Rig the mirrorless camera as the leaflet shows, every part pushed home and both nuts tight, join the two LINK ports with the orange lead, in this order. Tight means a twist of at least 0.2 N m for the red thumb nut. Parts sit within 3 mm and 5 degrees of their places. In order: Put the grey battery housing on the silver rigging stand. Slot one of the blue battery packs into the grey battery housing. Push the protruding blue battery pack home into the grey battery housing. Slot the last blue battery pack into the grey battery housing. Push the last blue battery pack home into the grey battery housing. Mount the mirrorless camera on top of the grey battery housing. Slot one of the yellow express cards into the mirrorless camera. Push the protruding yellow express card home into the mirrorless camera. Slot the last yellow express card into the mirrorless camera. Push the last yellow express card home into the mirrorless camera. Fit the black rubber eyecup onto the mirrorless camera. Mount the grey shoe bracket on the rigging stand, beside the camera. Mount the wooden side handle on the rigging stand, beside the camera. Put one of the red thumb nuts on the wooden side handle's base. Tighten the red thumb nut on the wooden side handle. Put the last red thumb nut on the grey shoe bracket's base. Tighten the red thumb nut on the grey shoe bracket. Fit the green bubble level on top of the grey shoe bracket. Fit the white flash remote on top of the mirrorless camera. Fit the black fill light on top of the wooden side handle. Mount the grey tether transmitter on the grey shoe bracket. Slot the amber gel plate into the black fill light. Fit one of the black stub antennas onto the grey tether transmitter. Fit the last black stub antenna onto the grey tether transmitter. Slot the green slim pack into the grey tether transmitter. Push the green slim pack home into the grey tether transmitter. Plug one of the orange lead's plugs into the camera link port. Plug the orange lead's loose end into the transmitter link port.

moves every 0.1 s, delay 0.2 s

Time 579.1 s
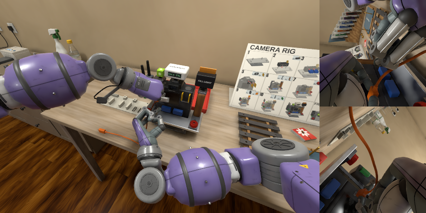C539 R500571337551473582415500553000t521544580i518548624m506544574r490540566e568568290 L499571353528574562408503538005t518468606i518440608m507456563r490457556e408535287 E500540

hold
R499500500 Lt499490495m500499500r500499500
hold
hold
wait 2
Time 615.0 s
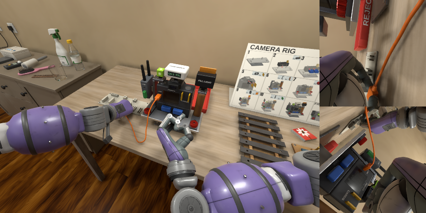C539 R518568325550473582415500552000t521544580i517548624m506544574r490540566e586568282 L458604368469572562419514443005t518467606i518439608m507456563r490457556e400549277 E500540

L499497500
L499497500
L499497499
hold
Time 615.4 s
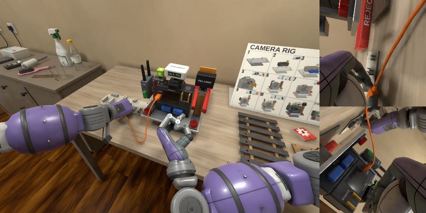C539 R518568325550473582415500552000t521544580i517548624m506544574r490540566e586568282 L457603368469572562419514443005t518467606i518439608m507456563r490457556e400548277 E500540

L500499500
hold
hold
L500503499499500502500
L499505498498500504500
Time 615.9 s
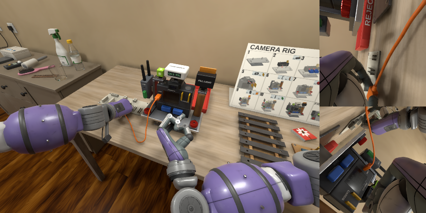C539 R518568325550473582415500552000t521544580i517548624m506544574r490540566e586568282 L457603368469572562419514443005t518467606i518439608m507456563r490457556e400548276 E500540

L499506498497500504500
L499505499497500503500
hold
hold
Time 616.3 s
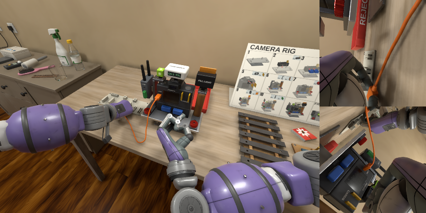C539 R518568325550473582415500552000t521544580i517548624m506544574r490540566e586568282 L457605367466573559419508443005t518467606i518439608m507456563r490457556e401547278 E500540

Lt500498499i501504498
Lt500499500i500502500
Lt500501500i500499500
Lt500502500i500499500
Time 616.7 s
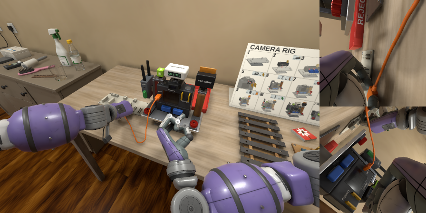C539 R518568325550473582415500552000t521544580i517548624m506544574r490540566e586568282 L457605367465573559418508443005t518467606i518439608m507456563r490457556e401547278 E500540

Lt500503500i500498499
hold
hold
hold
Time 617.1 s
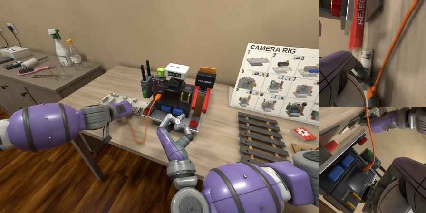C539 R518568325550473582415500552000t521544580i517548624m506544574r490540566e586568282 L457605367465573559419508443009t517470606i518437608m507456563r490457556e401547278 E500540

hold
Lt500499501i500502500m499501511r500503510
Lt500496501i500505501
Li500505500
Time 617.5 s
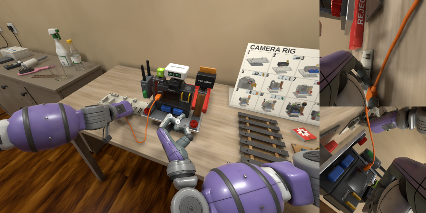C539 R518568325550473582415500552000t521544580i517548624m506544574r490540566e586568282 L457605367465573559419508443009t517470606i518437607m507456565r490458557e401547278 E500540

Li499500500r500500503
Lt501498498i501503497
Lt501494496i501508495m500500497r500500497
Lt501491495i502511494
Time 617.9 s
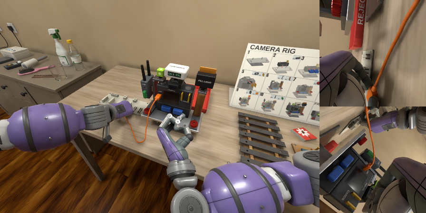C539 R518568325550473582415500552000t521544580i517548624m506544574r490540566e586568282 L457605367465573559419508443005t517468607i518438608m506457574r490460566e401547278 E500540

Lt501494498i501507497
Lt501497499i501504498m501500497r500500497
Lm501500497
Lm500500497r500500497
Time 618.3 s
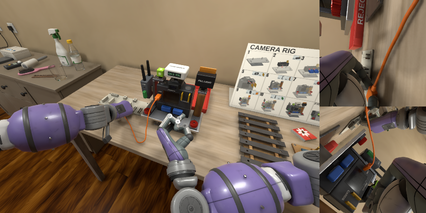C539 R518568325550473582415500552000t521544580i517548624m506544574r490540566e586568282 L457605367465573559419508443005t518468606i518439608m506457570r490460562e401547278 E500540

L500499500m500500497r500499497
L500494500
L500487500500501500500t500497498m500500497r500499497
L504477497500506500500
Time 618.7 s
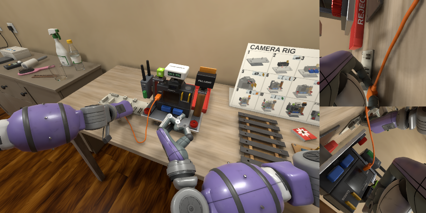C539 R518568325550473582415500552000t521544580i517548624m506544574r490540566e586568282 L457604367465573559418508443005t518468606i518439607m507457566r490459558e401547278 E500540

L509471493500512501500
L514468489500520501500i501505498m500499498r500499499
L517470486499525502500e492459498
L517474486499525502500t500496498i501506497m500499499
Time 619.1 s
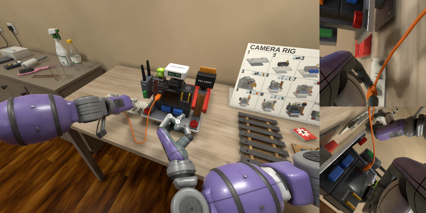C539 R518568325550473582415500552000t521544580i517548624m506544574r490540566e586568282 L460593365475573564410507457005t518467606i518439608m506457564r490458556e397538277 E500540

L515478488499522501500t500495498i501507497r500499500
L515482489499519500500t500493497i501509496m500499500
R498500501 L514486492499515500500t500492496i501510495e524438511
R495500502 L509489496500511501500t501491496e534434512
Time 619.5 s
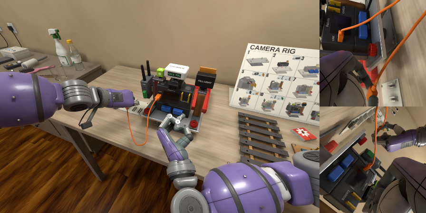C539 R518568325550473582415500552000t521544580i517548624m506544574r490540566e586568282 L468584360495573568401505488005t518467606i518439608m506455563r490457556e398520278 E500540

R494499503 L502490498500507501500t500492496i502509495e528452507
R493499502 L501493496499506501500e513477501
R492499502 L503494496499507500500t500496498i501506497e504491499
R492499503500500499500 L504494496499507501500t500497499i501505498e501496499
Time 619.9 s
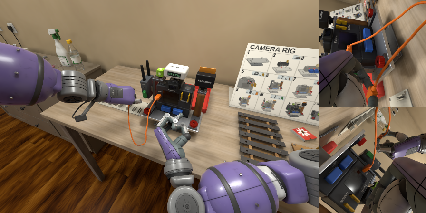C539 R516568326550473582415500552000t521544580i517548624m506544574r490540566e584568283 L471580358503573569400504500005t517467606i518439608m506455563r490457556e407501280 E500540

R493499503 L505494496499507501500e501497499
R493499502 L505493496499507501500e502495499
R483499506 L509487493499513501500e505492500
R465497513499501499500 L515478490500521501500e508488500
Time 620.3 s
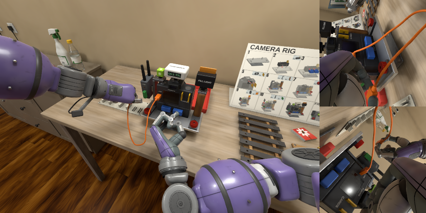C539 R513567327550472582415501552000t521544580i517548624m506544574r490540566e581569284 L473577357509573567401503511006t517467606i518439608m506455563r490457556e408499280 E500540

R452496517499502498500 L519475493500524501500e511492504
R448496518499501498500 L519478503499521501500t500497498i500505497e514500510
R455496520499501499500 L516486510499513501500t500495497i501506496e514506513
R463497524499500499500 L512493513t500494497i501507496e510508511
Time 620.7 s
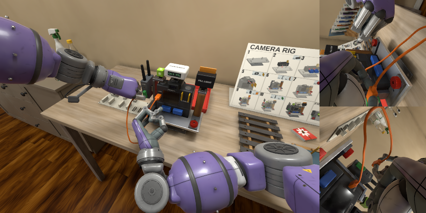C539 R496566333551472581416503554000t521544580i517548624m506544574r490540566e564570290 L480568355527574561408501539006t517467606i518439608m506455563r490457556e412497282 E500540

R476498522499500499500 L506498509500501500500t501493497i502508496e506506507
R486498517 L502499505t500497498i501505497
R495500510
R499500505
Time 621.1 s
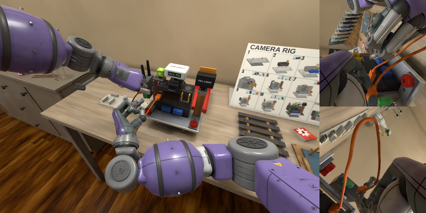C539 R484565341552472581417504555000t521544580i517548624m506544574r490540566e552569292 L484566358530575559410501544005t517467606i519439608m506455563r490457556e415499285 E500540

Lt500498499
R500500500 Li501505498
hold
hold
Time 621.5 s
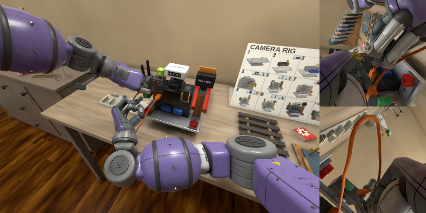C539 R484565343551472581416505555000t521544580i517548624m506544574r490540566e552569292 L484566358530574560410501544006t517467606i518439608m506455563r490457556e415499285 E500540

L500500501500499498500
L499500503499498496500
L499500504e495509501
L501500503e497508502
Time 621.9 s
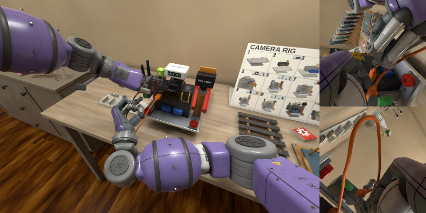C539 R484565343551472581416505554000t521544580i517548624m506544574r490540566e552569292 L484566359531574560410503543006t517467606i519439608m506455563r490457556e414500285 E500540

L502500502e498506501
L502500502e499506502
hold
L500500502
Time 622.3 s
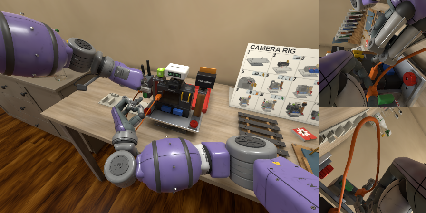C539 R484565343551472581416505554000t521544580i517548624m506544574r490540566e552569292 L484566360532574560410504542006t517467606i519439608m506455563r490457556e413503286 E500540

R497500502 L500502501
R493499505 L500502501e497507501
R489498509
R488499511 L500500501
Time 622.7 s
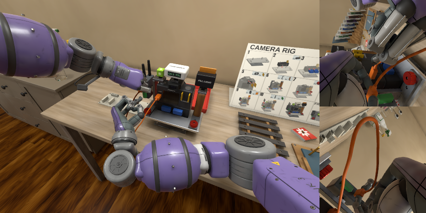C539 R482565343551472581416504555000t521544580i517548624m506544574r490540566e551568292 L484566360532574560410504542006t518467606i519439608m506455563r490457556e413504286 E500540

R493500511 L501499501e499504501
R499500511 L501499502t500496498i501506497e498505500
R503501510 Lt500495498i501507497
R503501507 Lt500494497i501508496
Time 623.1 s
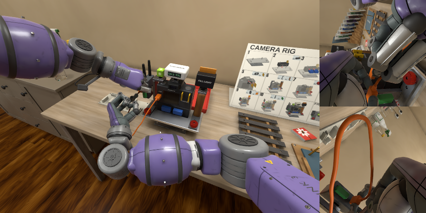C539 R479564348551472581416504555000t521544580i517548624m506544574r490540566e548568293 L484566360532574560410504542006t518467606i519439608m506455563r490457556e412506286 E500540

R502500504 Lt500493497i501509495
Lt500492496i501510494
R501500501 Lt501491496i502510494
hold
